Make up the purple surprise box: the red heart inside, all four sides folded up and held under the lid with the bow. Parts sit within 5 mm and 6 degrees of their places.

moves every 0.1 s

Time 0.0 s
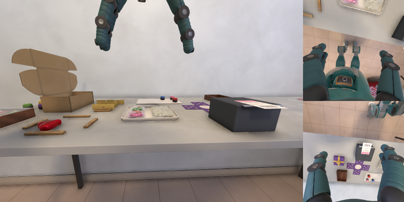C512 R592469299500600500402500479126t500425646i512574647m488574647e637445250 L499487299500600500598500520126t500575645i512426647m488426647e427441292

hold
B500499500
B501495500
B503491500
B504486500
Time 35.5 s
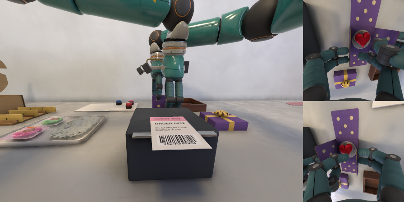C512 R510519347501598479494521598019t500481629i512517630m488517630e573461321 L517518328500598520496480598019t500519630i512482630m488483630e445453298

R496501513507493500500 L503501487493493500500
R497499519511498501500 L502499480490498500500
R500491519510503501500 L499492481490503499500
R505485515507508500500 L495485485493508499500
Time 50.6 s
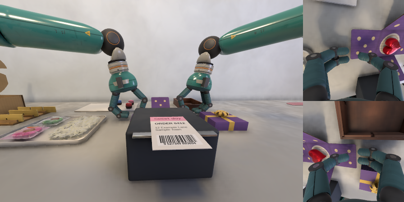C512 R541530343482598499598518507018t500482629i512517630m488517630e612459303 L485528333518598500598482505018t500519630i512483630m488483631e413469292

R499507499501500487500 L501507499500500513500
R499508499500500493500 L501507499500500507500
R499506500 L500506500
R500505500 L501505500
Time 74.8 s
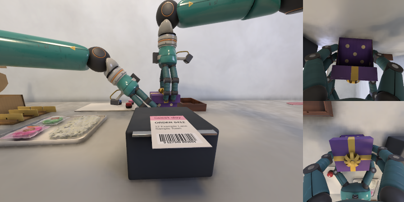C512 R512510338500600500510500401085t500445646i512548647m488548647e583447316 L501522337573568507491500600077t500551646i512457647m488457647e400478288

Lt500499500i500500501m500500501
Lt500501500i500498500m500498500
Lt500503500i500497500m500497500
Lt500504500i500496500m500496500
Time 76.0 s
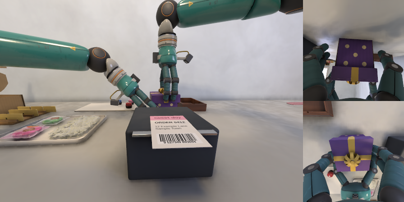C512 R516511337500600500511500401085t500445646i512548647m488548647e587448315 L505523336573568507490500600121t500571646i512432646m488432647e404479286

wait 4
R500501500 L499499500
R500502500 L494495499
R500503500 L488489499
R500504500 L482481498
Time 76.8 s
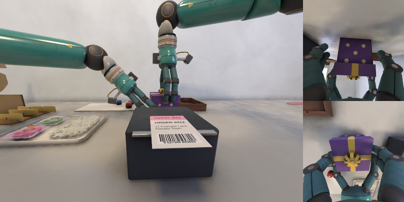C512 R516511337500600500511500401085t500445646i512548647m488548647e587448316 L502520336573568507490500600121t500570646i512431646m488432647e402478285

R500505500 L476474498
R500505500 L472469498
R500504500 L470465498
L474468498e484482488
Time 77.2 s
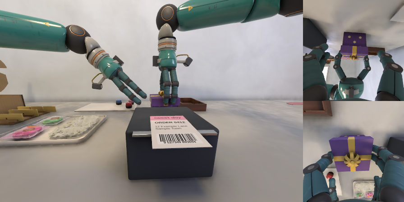C512 R516513337500600500511500401085t500445646i512548647m488548647e587449316 L490507335573568508490500599121t500570646i512431646m488432647e394472280

R500501500 L480476498e489486491
L488486499e493492494
L495495500
hold
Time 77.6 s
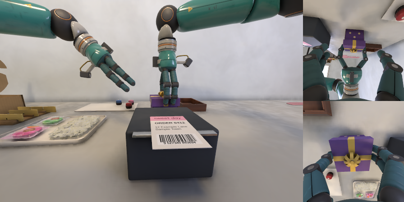C512 R512513338500600500510500401086t500445645i512548647m488548647e583449316 L481500335573568507491500600121t500570646i512431646m488432647e386467279

L500500500
hold
Rt500503501i500498500m500497500
Rt500501500i500500501m500500501
Rt500499500i500502500m500502500
Rt500497500i500503500m500503500
Rt500496500i500504500m500504500
Rt500493500i500508500m500509500
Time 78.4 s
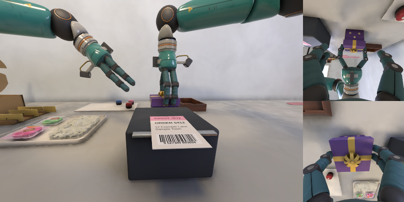C512 R516514337500600500511500401093t500441646i512552647m488552647e587449316 L484500334573568507490500600121t500570646i512431646m488432647e390468277

Rt500491500i500513500m500513500
Rt500494500
hold
hold
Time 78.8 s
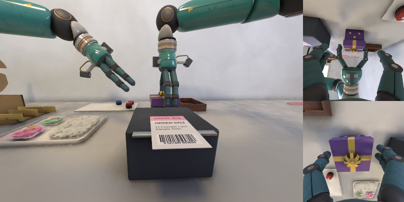C512 R516514337500600500511500401112t500434646i512563647m488563647e587449316 L484500334573568507490500600121t500570646i512431646m488432647e391468277

Rt500501500
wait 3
R500499500
R500497500
R500490500
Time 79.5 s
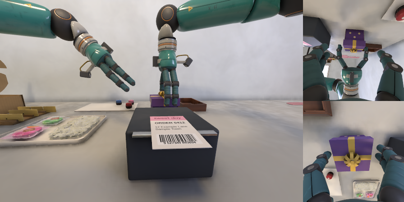C512 R516513337500600500511500401111t500435646i512564647m488563647e587449316 L484500334573568507490500600121t500570646i512431646m488432647e391468277

R500483500
R500474499e499486497
R500466499e498482496
R500461500e497482496
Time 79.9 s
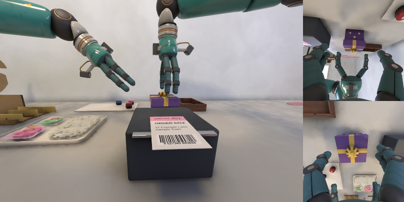C512 R516502337500600500511500401111t500435646i512564647m488563647e587444314 L484501334573568507490500600121t500570646i512431646m488432647e391468277

R500460500
R500465499
R500475499
R500486500
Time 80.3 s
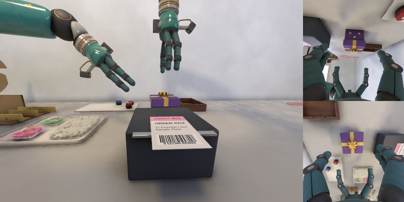C512 R516487337500600500511500401111t500435646i512564647m488563647e586438313 L484501334573568507490500600121t500570646i512431646m488432647e391468277

hold
R500499500
hold
hold
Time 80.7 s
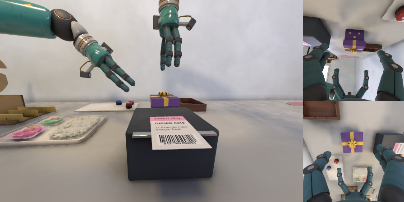C512 R516486337500600500511500401111t500435646i512564647m488563647e586437313 L484501334573568507490500600121t500570646i512431646m488432647e391468277

hold
hold
hold
hold
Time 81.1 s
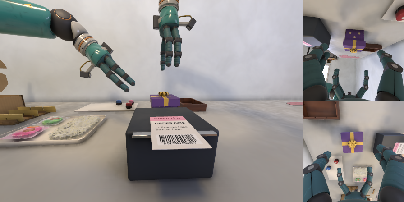C512 R516486337500600500511500401111t500435646i512564647m488563647e586437313 L484501334573568507490500600121t500570646i512431646m488432647e391468277

hold
hold
hold
hold
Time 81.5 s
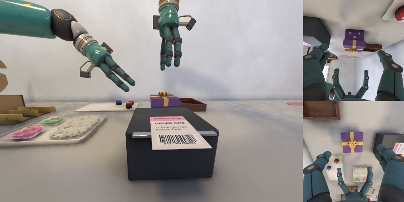C512 R516486337500600500511500401111t500435646i512564647m488563647e586437313 L484501334573568507490500600121t500570646i512431646m488432647e391468277

done
